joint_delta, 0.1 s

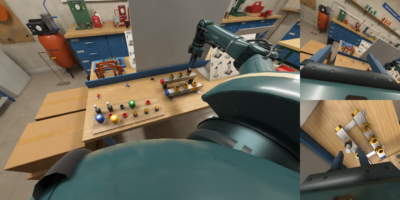R joints 74 73 -66 57 -98 94 117, 439 -628 163, 2 0 -100, -72 69 -1, 42. L joints 70 45 -8 137 67 -96 -127, 406 194 509, 88 -42 -23, -36 -90 25, 110. Torso joints 482. Base. Head -35 50. Camera 92 -45 518, 53 -37 -76, -58 -82 0

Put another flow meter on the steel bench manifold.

R512521510609496522509500 L500500500500500500500500 B500500500 E501500
